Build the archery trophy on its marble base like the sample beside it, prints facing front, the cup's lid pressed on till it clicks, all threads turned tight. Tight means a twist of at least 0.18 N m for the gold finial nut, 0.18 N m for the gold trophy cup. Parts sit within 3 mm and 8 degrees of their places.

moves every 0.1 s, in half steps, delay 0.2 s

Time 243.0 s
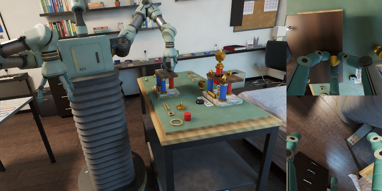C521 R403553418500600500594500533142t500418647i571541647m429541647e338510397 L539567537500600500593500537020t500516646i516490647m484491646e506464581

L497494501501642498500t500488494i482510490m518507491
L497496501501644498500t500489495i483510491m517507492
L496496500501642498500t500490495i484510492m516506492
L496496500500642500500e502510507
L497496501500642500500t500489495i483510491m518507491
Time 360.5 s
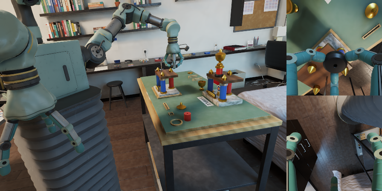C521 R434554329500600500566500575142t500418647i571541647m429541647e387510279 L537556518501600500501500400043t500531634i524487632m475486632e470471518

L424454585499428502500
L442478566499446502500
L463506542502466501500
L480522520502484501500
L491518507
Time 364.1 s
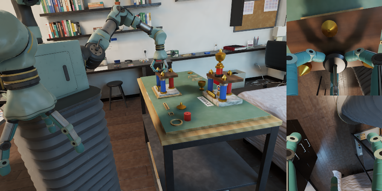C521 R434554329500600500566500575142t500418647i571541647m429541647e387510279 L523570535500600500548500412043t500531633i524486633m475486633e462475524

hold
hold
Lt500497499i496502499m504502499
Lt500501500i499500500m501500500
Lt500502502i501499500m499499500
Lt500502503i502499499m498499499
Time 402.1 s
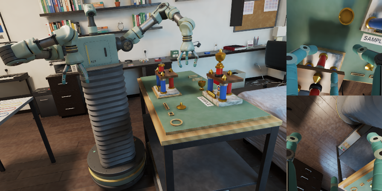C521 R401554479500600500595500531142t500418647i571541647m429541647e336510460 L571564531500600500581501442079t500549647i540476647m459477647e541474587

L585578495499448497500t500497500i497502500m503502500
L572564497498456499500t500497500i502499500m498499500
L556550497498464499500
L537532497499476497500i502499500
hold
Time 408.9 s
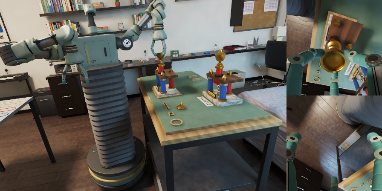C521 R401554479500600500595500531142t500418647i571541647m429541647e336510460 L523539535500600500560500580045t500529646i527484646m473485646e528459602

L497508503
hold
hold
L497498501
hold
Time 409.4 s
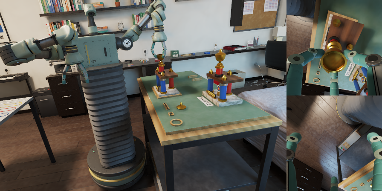C521 R401554479500600500595500531142t500418647i571541647m429541647e336510460 L523541535500600500560500580045t500530646i527485646m473485646e529460602

hold
L497496501498520499500t500486495i482511492m517510493
L497498501500554500500t500488496i484510493m515509494
L497498501500588500500t500489497i486509495m514508495
L496500500500608500500t500490497i487508495m513507495
L496500500500614500500t500491497i488508495m512506496
L496500500500616500500i488507496m511506496
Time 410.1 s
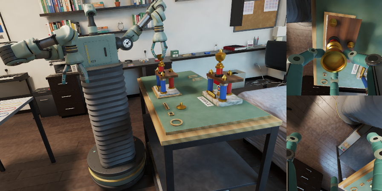C521 R401554479500600500595500531142t500418647i571541647m429541647e336510460 L523541535500600500582500557046t500530646i527485646m473485646e530461602

L496500500500614500500t500491497
L496500500500614500500i489506496
L496498500500614500500m510505496
L496498500500616500500t500491498m510505497
L496500500500616500500
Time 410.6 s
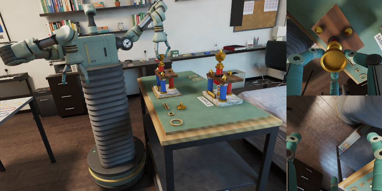C521 R401554479500600500595500531142t500418647i571541647m429541647e336510460 L523541535500600500598500479046t500531646i528485646m473485646e532464602

L496500500500616500500
L495498502500614500500
L495498502500614500500
L495498502502614501500
L495498502502616501500
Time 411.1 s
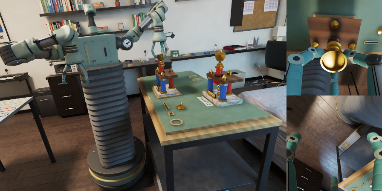C521 R401554479500600500595500531142t500418647i571541647m429541647e336510460 L523541535500600500550500413046t500530646i528485646m473485646e534466603

L495500502502614501500
L495498502500614500500
L494498504500614500500
L496498505500616500500
L496498505500616500500
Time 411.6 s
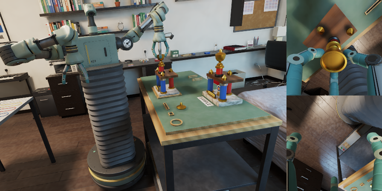C521 R401554479500600500595500531142t500418647i571541647m429541647e336510460 L523541535500600500470500404046t500530646i528484646m473484646e535468603

L497498503500616500500
L497498503500614500500
L497498503501614498500
L497500503501614498500
L499500504500616500500
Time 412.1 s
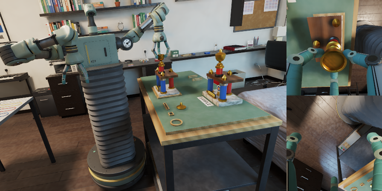C521 R401554479500600500595500531142t500418647i571541647m429541647e336510460 L523541535500600500409500458046t500530646i528484646m473484646e536469603

L499498504500616500500
L499498504500614500500
L499498504500614500500
L499500502500614500500
L499498502500614500500
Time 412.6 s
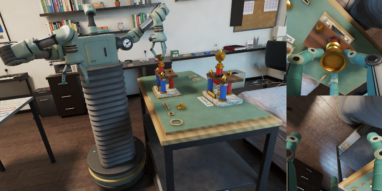C521 R401554479500600500595500531142t500418647i571541647m429541647e336510460 L523541535500600500408500538046t500530646i528484646m473484646e537470604

L499498502501602498500
L497498501501568498500
hold
hold
hold
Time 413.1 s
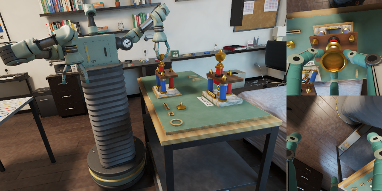C521 R401554479500600500595500531142t500418647i571541647m429541647e336510460 L523541535500600501453499588046t500530646i528484646m473485646e537470603

hold
Lt500495498i493504498m506503498
Lt500499500i499501500m501501500
Lt500501500i501499500m499499500
Lt500503500i502499500m498499500
Lt500504500i503498500m497498500
Lt500507500i505497500m495497500
Li504498500m496498500
Lm498498500
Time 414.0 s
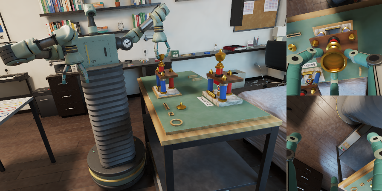C521 R401554479500600500595500531142t500418647i571541647m429541647e336510460 L523542535500600501455500589055t500535647i531482646m469483647e537470603

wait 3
L497496501
L497494501500484500500
L497494501498442499500
L496496500498398499500
L496498500498370499500
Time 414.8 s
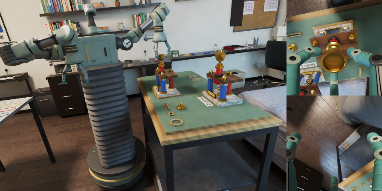C521 R401554479500600500595500531142t500418647i571541647m429541647e336510460 L523541535500600501451500587061t500538647i533480646m467481647e537470603

L497498503500360500500
L497498503499358502500
L497496501500358500500
L497496501498358499500
L497496501500358500500
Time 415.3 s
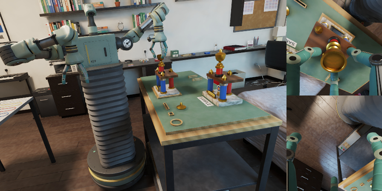C521 R401554479500600500595500531142t500418647i571541647m429541647e336510460 L523541535500600500401500513061t500538647i533480646m467481647e536469603

L497498501498358499500
L497498501500360500500
L499498502500360500500e496494492
L499498502500358500500
L499496502500358500500
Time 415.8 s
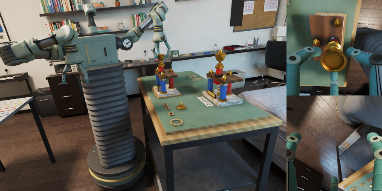C521 R401554479500600500595500531142t500418647i571541647m429541647e336510460 L523541535500600500437500423061t500538647i533480646m467481647e534466603

L499496502498358499500
L497496501498358499500
L497498501500358500500
L497498503500358500500
L499498502500358500500
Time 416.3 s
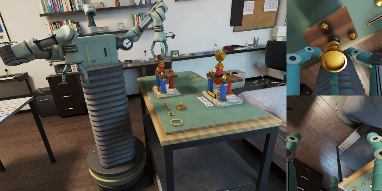C521 R401553479500600500595500531142t500418647i571541647m429541647e336510460 L523541535500600500533500406061t500538647i533480646m467481647e532464603

L499496504500358500500
L499496504500358500500
L499496504500358500500
L497498503500358500500
L497498503500358500500
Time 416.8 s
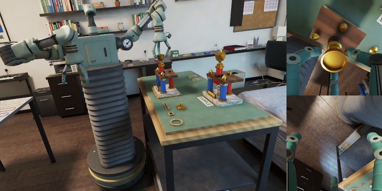C521 R401554479500600500595500531142t500418647i571541647m429541647e336510460 L523541535500600500598500479061t500538647i533480646m467481647e529460602

L497498503500360500500e485480488
L497496501500360500500e498496493
L497498503500358500500e504500495
L497498501500358500500
L497498503500374500500
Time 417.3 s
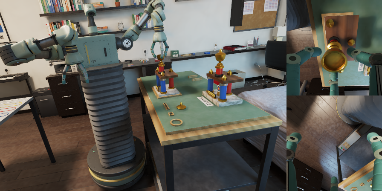C521 R401554479500600500595500531142t500418647i571541647m429541647e336510460 L523541535500600500569500572061t500538647i533480646m467481647e527457601

L497496503500418500500
L497496501498460499500
hold
hold
hold
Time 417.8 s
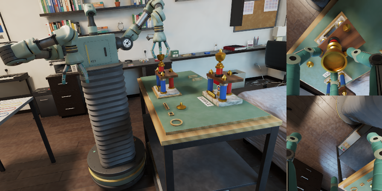C521 R401554479500600500595500531142t500418647i571541647m429541647e336510460 L523541535500600500509500600061t500538647i533480646m467481647e525455601

hold
hold
L497498503
L497500503
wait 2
L499498502
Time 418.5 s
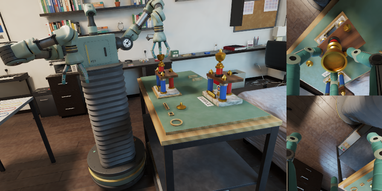C521 R401554479500600500595500531142t500418647i571541647m429541647e336510460 L523541535500600500509500600061t500538647i533480646m467481647e525455601

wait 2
L497496501t500495500i496502500m504503500
hold
Lt500495500i496503500m504503500
L499496504500508500500t500495500i496503500m504502500
L499496504500546500500t500495500i496502500m504502500
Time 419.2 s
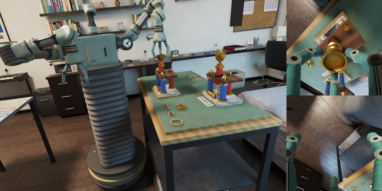C521 R401554479500600500595500531142t500418647i571541647m429541647e336510460 L523541535500600500509500600053t500534647i530482646m470483647e525455601

L499496502500588500500t500495500i496502500m501500500
L497496501501624498500t500499499i498501499m503501499
L497496501501636498500t500496498i495504498m508504497
L497496501501640498500t500492497i490507496m512506496
L497496501500642500500t500491497m513506495
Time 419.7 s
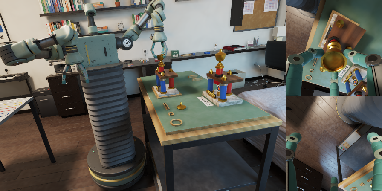C521 R401554479500600500595500531142t500418647i571541647m429541647e336510460 L523541535500600500563500578048t500531646i528483646m471484647e528458602

L497496501500642500500m512506496
L497496501500642500500i490506497
L497496501501642498500
L497496501501642498500
L497496501500642500500
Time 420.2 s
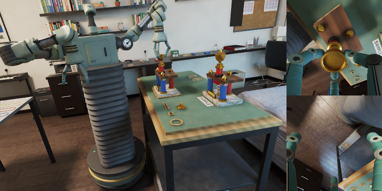C521 R401554479500600500595500531142t500418647i571541647m429541647e336510460 L523541535500600500599500487046t500530646i527484646m472485646e531463603

L497496501500640500500
L497494501500640500500
L495494502500642500500
L495496502500642500500
L495496502500642500500
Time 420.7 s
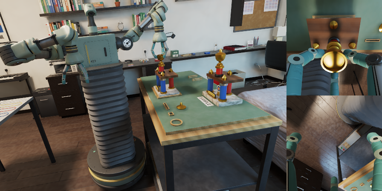C521 R401554479500600500595500531142t500418647i571541647m429541647e336510460 L523541535500600500541500409046t500530646i527484646m472485646e533465603

L497494503500642500500
L497494503500642500500
L497494503500642500500
L497496503500640500500
L497494503500642500500
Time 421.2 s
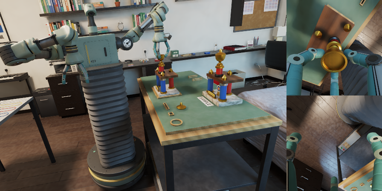C521 R401554479500600500595500531142t500418647i571541647m429541647e336510460 L523542535500600501444500417046t500531646i527484646m472485646e535467603

L497494503500642500500
L497494503500642500500
L497494503500642500500e509514499
L497494503500640500500
L497494503500642500500
